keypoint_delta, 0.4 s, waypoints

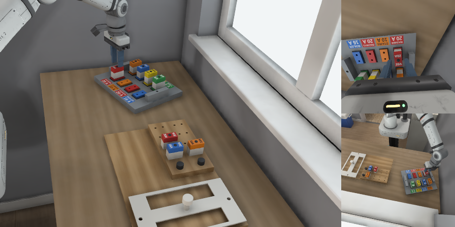R -162 677 1311, 1 100 1, -64 0 77, 35. Camera 776, 4 57 82, 100 -7 0

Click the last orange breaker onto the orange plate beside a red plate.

R523418467497501499497501499
